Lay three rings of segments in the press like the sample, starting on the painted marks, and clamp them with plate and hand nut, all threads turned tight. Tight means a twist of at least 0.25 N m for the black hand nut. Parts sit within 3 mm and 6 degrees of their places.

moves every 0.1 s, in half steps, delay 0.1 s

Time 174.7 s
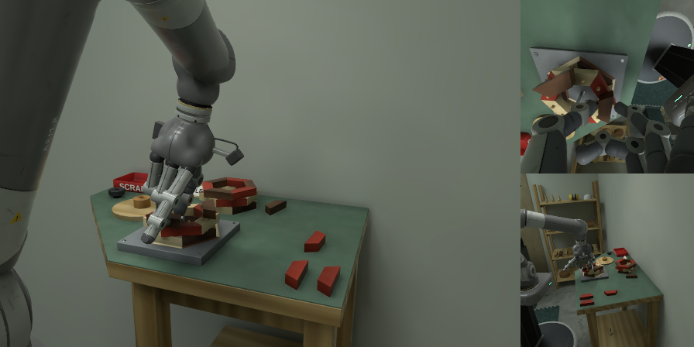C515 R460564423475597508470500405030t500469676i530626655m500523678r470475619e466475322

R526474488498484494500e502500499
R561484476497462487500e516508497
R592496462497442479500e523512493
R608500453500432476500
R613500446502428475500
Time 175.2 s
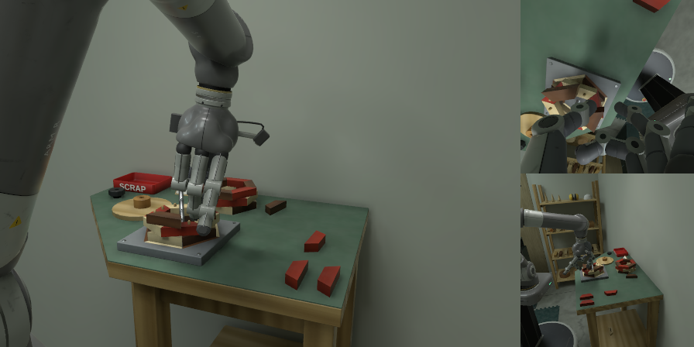C515 R475559416486599500504501400030t500470676i530626655m500522678r470475619e467476320

R615500447506426473500
R615500447509426474500e521532433
R617504445513428475500e528544420
R619510444516428478500e529554411
R614532445517430480500e534568409
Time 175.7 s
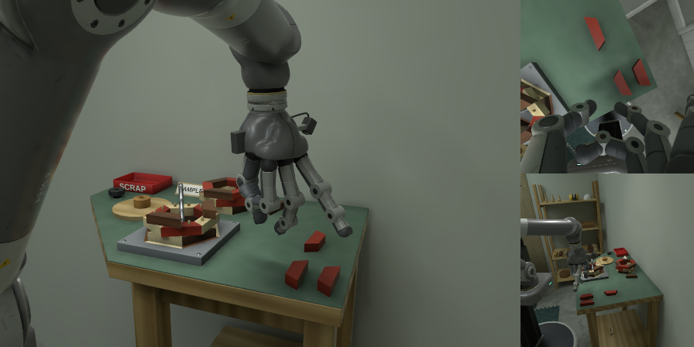C515 R508560402507599508567501426030t500470676i530626655m500522678r470475619e474484304

R603554450518436484500
R573554465513454491500
R539540481508474493500
R514522495
R503508497
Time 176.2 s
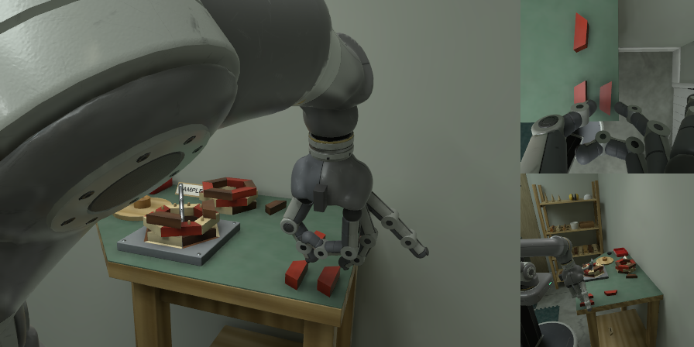C515 R528571393510597524593500462030t500470676i530626655m500522678r470475619e482501286

R500500500500500500500
hold
R500500500
R499502498
R497510497
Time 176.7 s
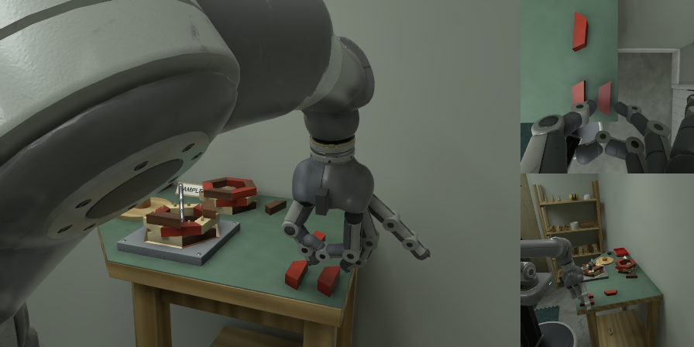C515 R528571393510597524593500462030t500470676i530626655m500522678r470475619e482501285

R499518496
R500522497
R500524500
R500524500e509514495
R500518500
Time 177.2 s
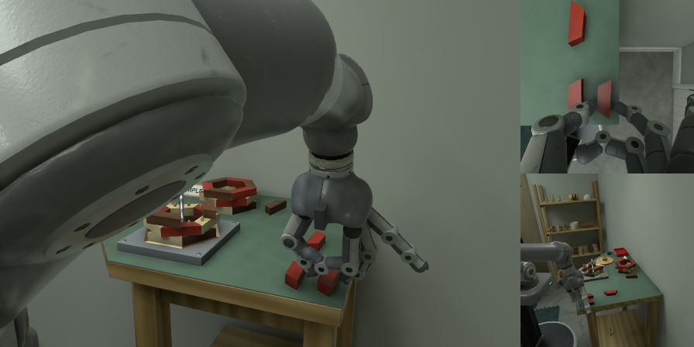C515 R528577392510597524593500462030t500470676i530626655m500522678r470475619e483503285

R500510500
hold
R500502500
hold
hold
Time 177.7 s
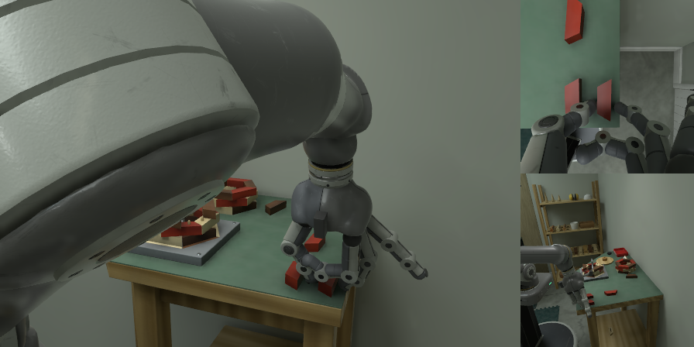C515 R528579392510597524593500462030t500470676i530626655m500522678r470475619e484504284

hold
Rt500504500m500488497
hold
Rm500489497
Rt500503500m500489496
Rt500505499m500488495
Rt500507499
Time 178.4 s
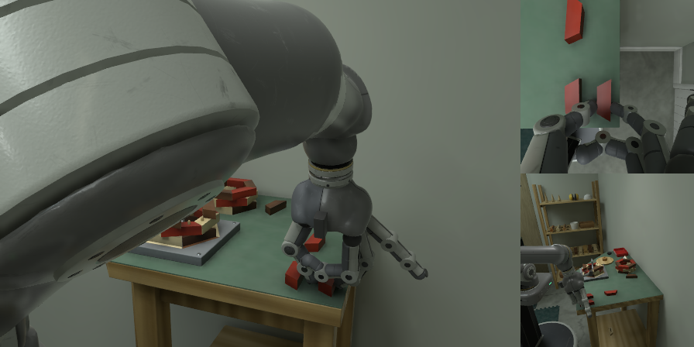C515 R528579392510597524593500462020t500471676i530626655m500514676r470475619e484504284

Rt500510498
Rt500512497
Rt500514496
hold
hold
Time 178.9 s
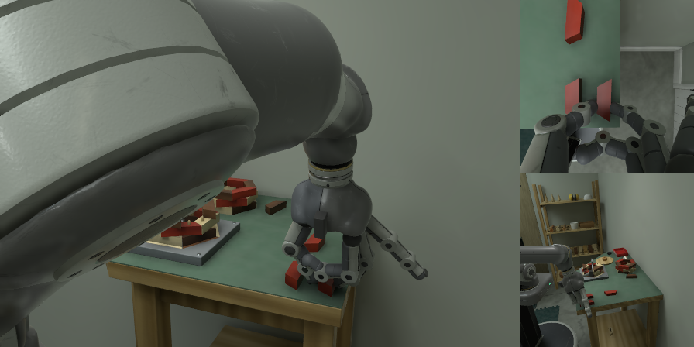C515 R528579392510597524593500462019t500472676i530626655m500514676r470475619e484504284

R500486500
R498466501
R491436508500494500500
R480412520500484500500e489476515
R459408544500466500500e504480529
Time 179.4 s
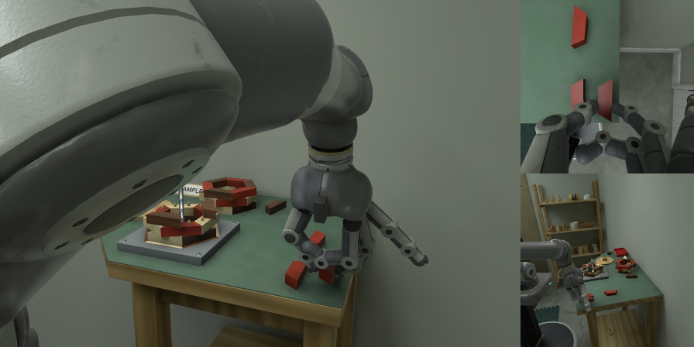C515 R527571393509597524593500464019t500474676i530626655m500516676r470475619e482501285

R437422568500448500500e518484545
R424452583500438500500e533494556
R419480587498436501500e544502565
R419496587498434501500e548506573
R418500588501432502500e546508580
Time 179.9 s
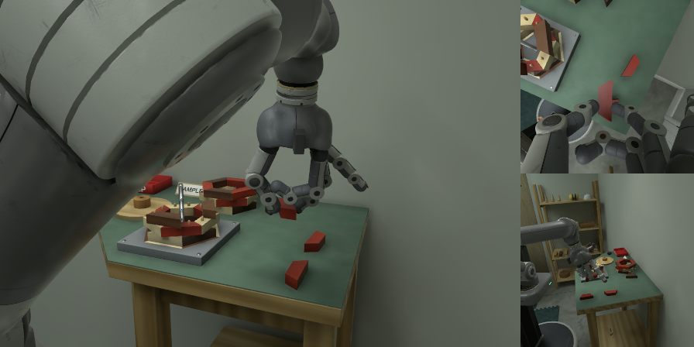C515 R510554411498597525599499511019t500474676i530626655m500516676r470475619e488498298

R418500588501434502500e541508586
R419500587501434502500e536506596
R419502590501434502500e530508604
R419502587501434502500e521508612
R422506584502438499500e512510611
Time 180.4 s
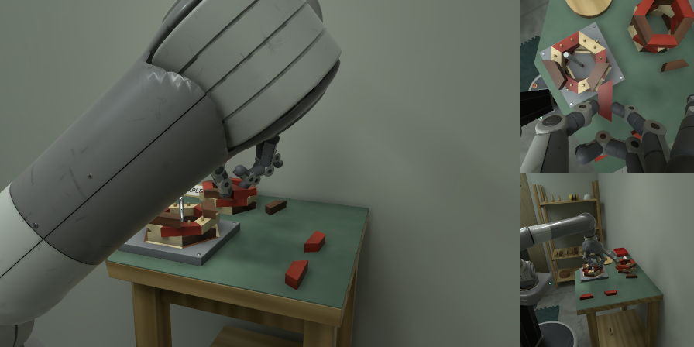C515 R487554435482597518572500569019t500474676i530626655m500516676r470475619e498499324

R428512576502444499500e507514605
R448516553501460502500
R473516529501478502500
R492508509503492500500
R500502503
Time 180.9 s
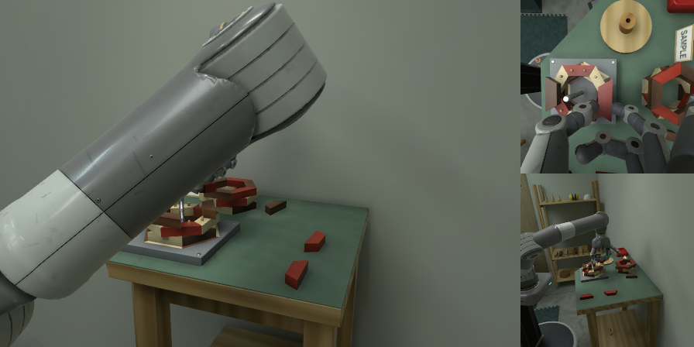C515 R470558452476597508535501593019t500474676i530626655m500516676r470475619e500502349

hold
hold
R496508498
R495516497500502500500
R496520495
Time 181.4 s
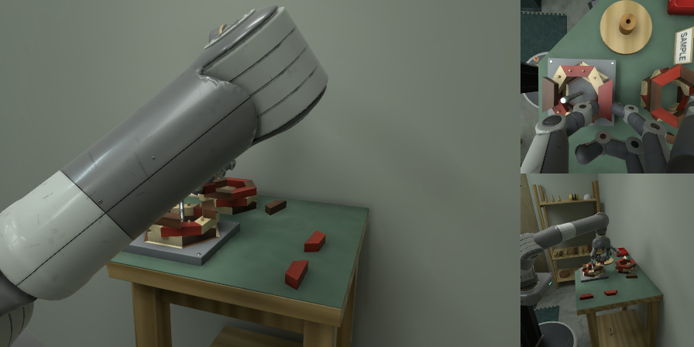C515 R470559452476597509535500594019t500474676i530626655m500516676r470475619e500503348

R498518494
R498512491
R498508491
R498506494
R499506496
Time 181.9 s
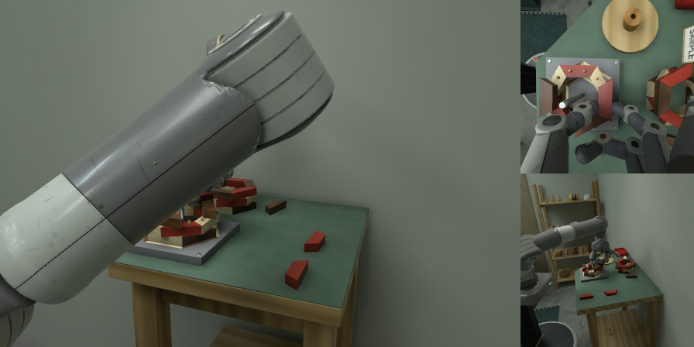C515 R469563450476597509536500593019t500474676i530626655m500516676r470475619e501504347

R500506497
R500508500
R500508500
R500506500
R500504500
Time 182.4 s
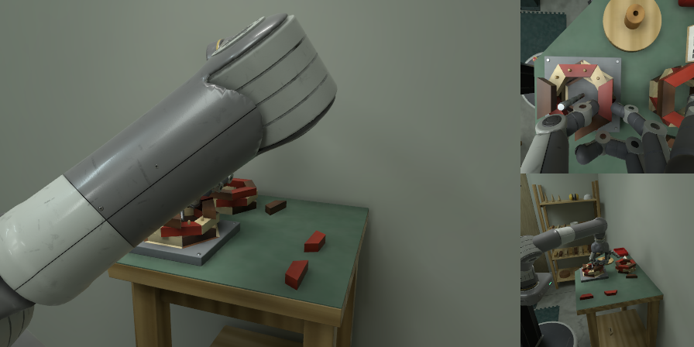C515 R469565450476597509536500593019t500474676i530626655m500516676r470475619e502505346

hold
hold
hold
Rt500486500m500506499
Rt500487499
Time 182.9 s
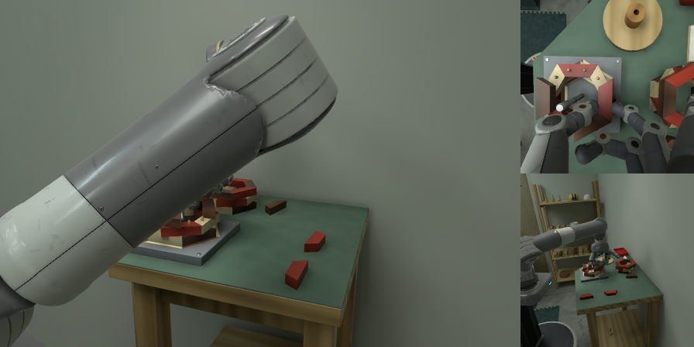C515 R469566450476597509536500593019t500474676i530626655m500516676r470475619e502505346

hold
Rt500493499m500508500
Rt500501500m500504502
Rt500504500m500501502
Rt500505501
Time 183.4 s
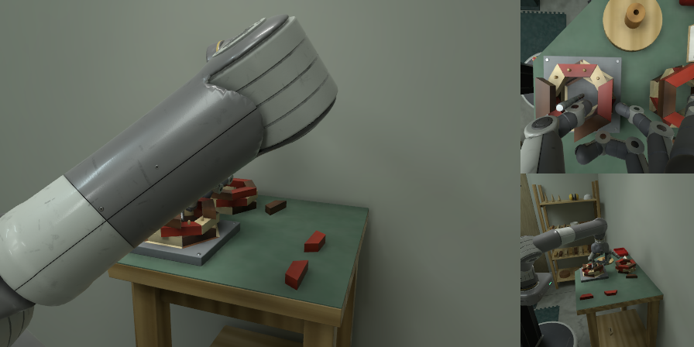C515 R469566450476597509536500593039t500462675i530626655m500525676r470475619e502505346

Rm500498501
hold
Rt500502500
Rt500501500
hold
R500496500
R500484500
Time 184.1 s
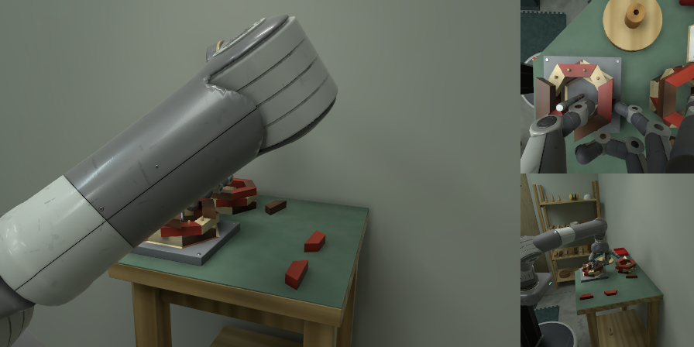C515 R469566450476597509536500593033t500467676i530626655m500523678r470475619e502505346

R502470499500498500500e494492500
R509454489500490500500e493490495
R521448479500480503500e495490491
R539464463500462506500e507506486
R556486448500446506500e513514481
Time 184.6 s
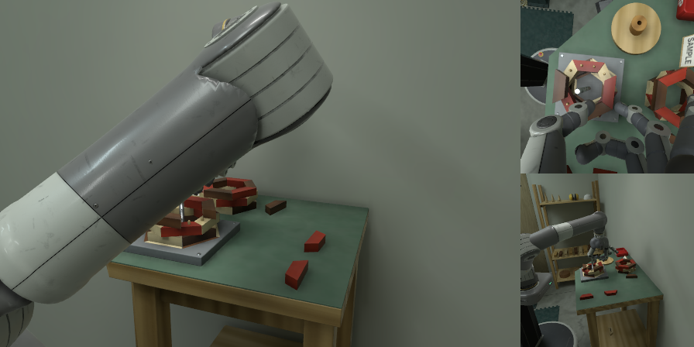C515 R472555447474596507525500597033t500467676i530626655m500523678r470475619e501503345

R565498443500442506500e508508482
R559500443498442507500e499498487
R556502446497442505500e495492494
R557502447497444505500
R557506447497444505500
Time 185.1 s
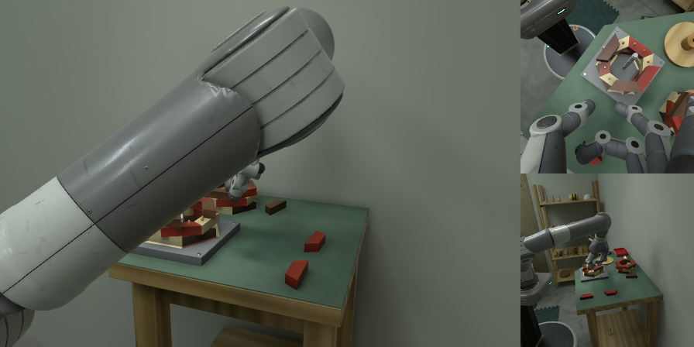C515 R489554431468594491470499596033t500467676i530626655m500523678r470475619e502504340

R559514443494442505500
R560520444493440504500e481480506
R562528440494436502500e486484505
R570550434493430504500e490488498
R570568431491430502500e496494495
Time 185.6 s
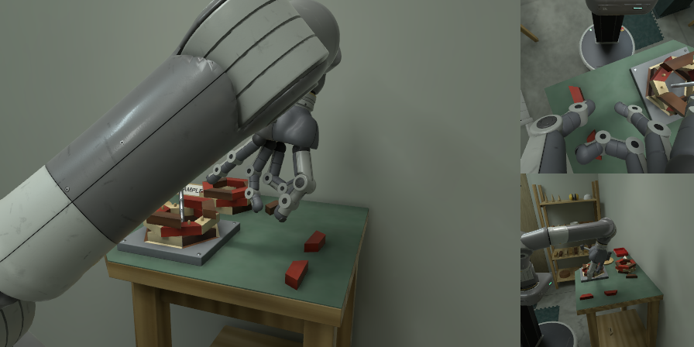C515 R505560415475592471423499564033t500467676i530626655m500523678r470475619e498499340

R553562448493446501500e502502493
R530542468494468500500
R515522487499486498500
R505508496499496498500
hold
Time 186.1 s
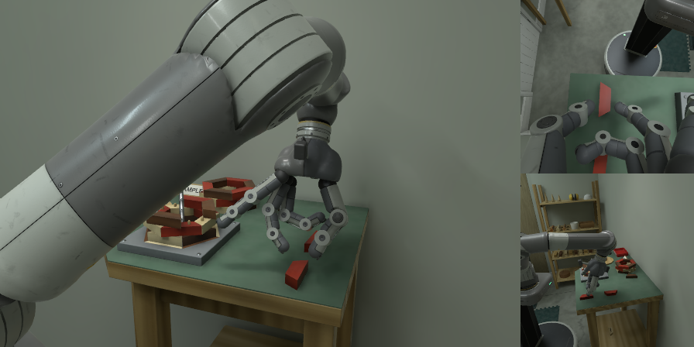C515 R516571405485591461406499534033t500467676i530626655m500523678r470475619e499500338

hold
R499510498
R499518498
R500524500500498500500
R500526500
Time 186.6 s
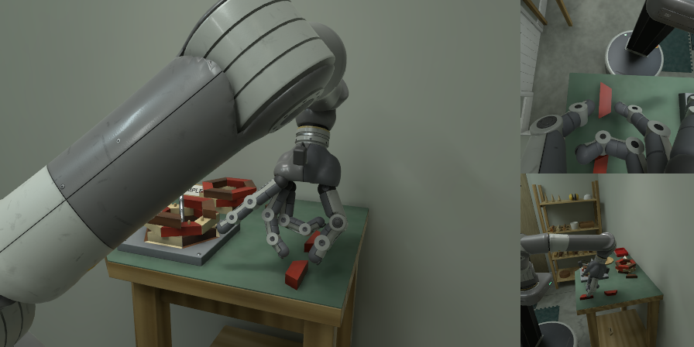C515 R516574405486591460406500533033t500467676i530626655m500523678r470475619e499500338

R499524498
R499518498
R500510500
hold
R500502500
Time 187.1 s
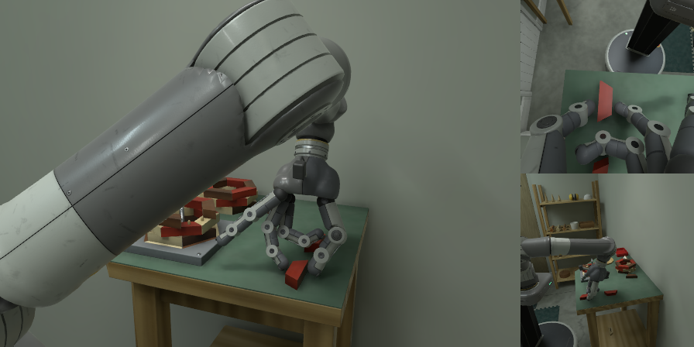C515 R516579405486591460406500533033t500467676i530626655m500523678r470475619e501503338

hold
R500500500
hold
Rt500506500m500494501
Rm500489497
Rm500488497
Rt500503500m500487496
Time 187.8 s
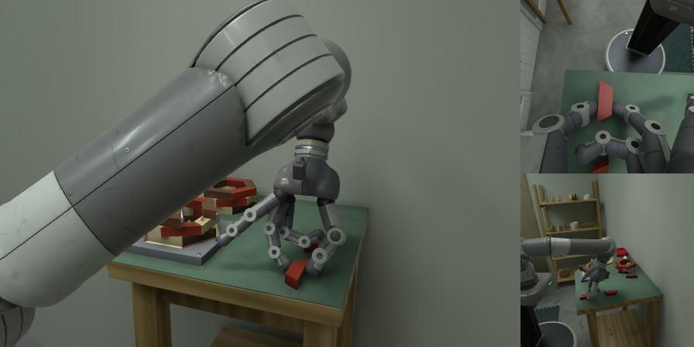C515 R516579405486591460406500533022t500471676i530626655m500516677r470475619e502503337

Rt500504499m500488495
Rt500506499m500487494
Rt500509498
Rt500512497
Rt500515496
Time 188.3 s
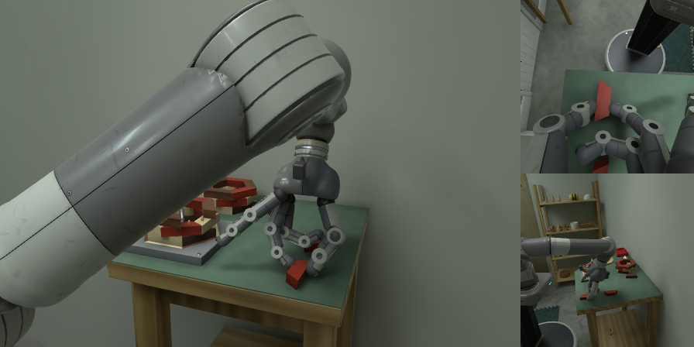C515 R516579405486591460406500533019t500470677i530626655m500513676r470475619e502503337

Rt500517495
hold
hold
R500484500
R498464501e489486499
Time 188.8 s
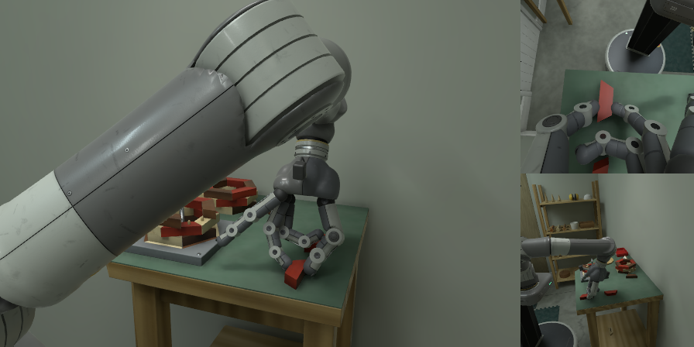C515 R516579405486591460406500533018t500475676i530626655m500517676r470475619e502503337

R487438506e477472504
R472418517e462458515
R437420537e461460529
R406440556500502500500e470472539
R391468566500510500500e489494545
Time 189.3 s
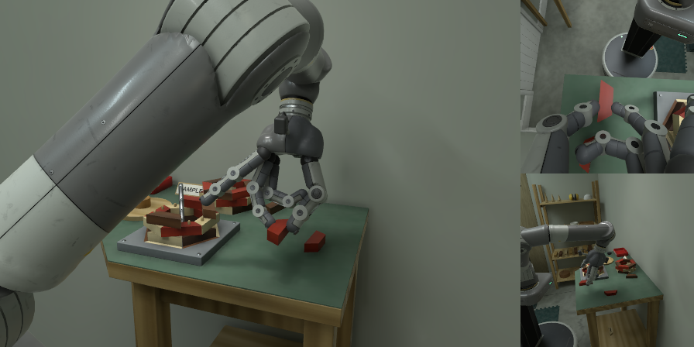C515 R506561411486591461406500533018t500475676i530626655m500517677r470475619e494495341

R385490569498522501500
R395500563498542501500e497506540
R406500556501558502500e483488523
R428500542501552502500e477478510
R457502527501536502500e484486500
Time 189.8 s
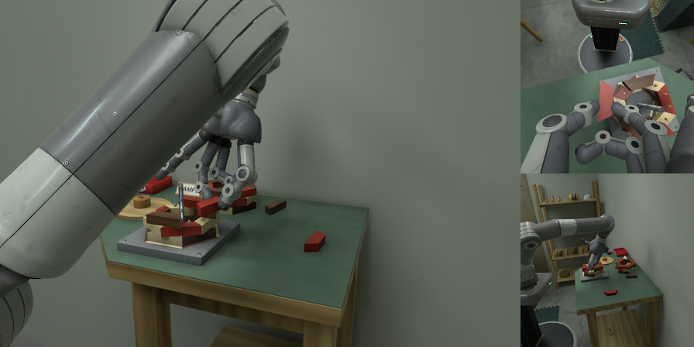C515 R477558427474591467422501563018t500475676i530626655m500517677r470475619e491493352

R481502514503520503500
hold
hold
hold
R502510496502504499500
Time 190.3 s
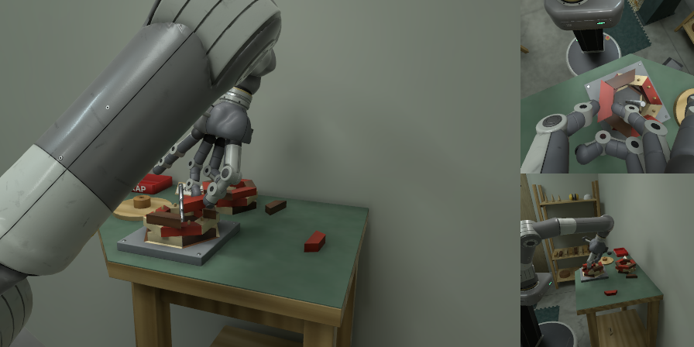C515 R473558430469591471430500572018t500475676i530626655m500517677r470475619e489492352

R501518492502506499500
R499520496500504500500
R497518503
R495512507
R495508507
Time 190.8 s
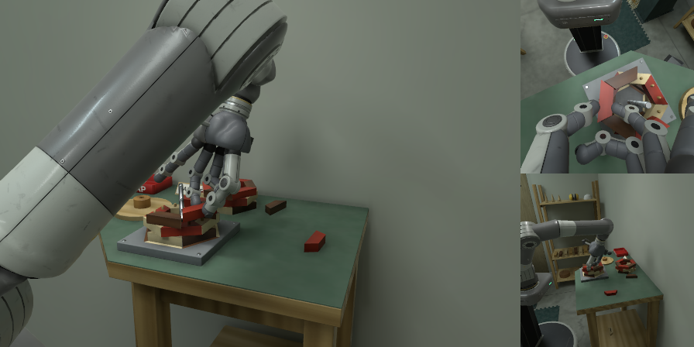C515 R472563430469591472433500574018t500475676i530626655m500517677r470475619e490493351

R497506505
R500506503
R500506500
R499508498
R500508500
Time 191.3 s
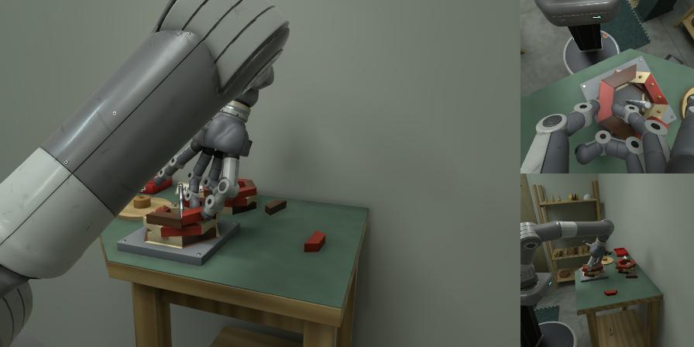C515 R472564431469591472433500574018t500475676i530626655m500517677r470475619e491493352

R500508500
hold
hold
hold
Rt500486500m500507500
Rt500487499m500506499
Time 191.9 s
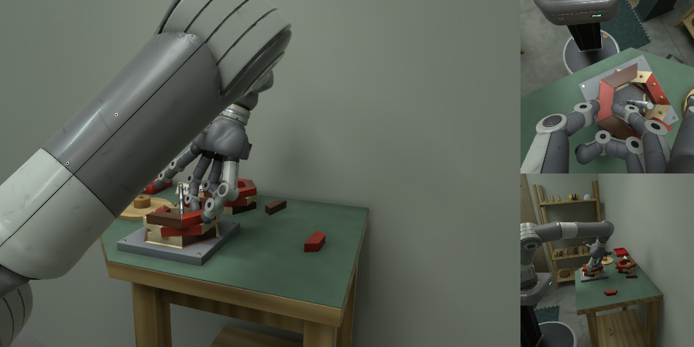C515 R472566431469591472433500574018t500475676i530626655m500517677r470475619e491494352

hold
Rt500492499m500506500
Rt500500501m500502501
Rt500503501m500500502
Rt500505501
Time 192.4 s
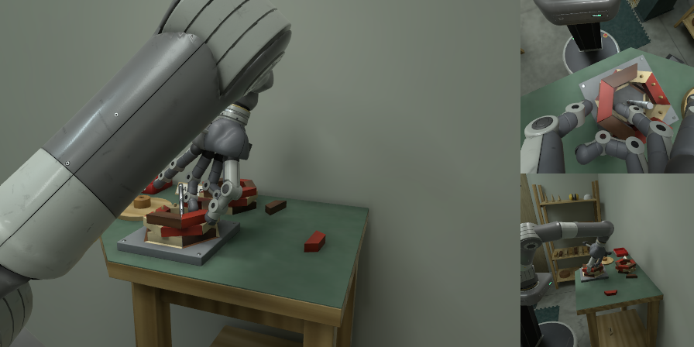C515 R472566431469591472433500574038t500462675i530626655m500524676r470475619e491494352

hold
hold
hold
hold
R500484500
R500468500
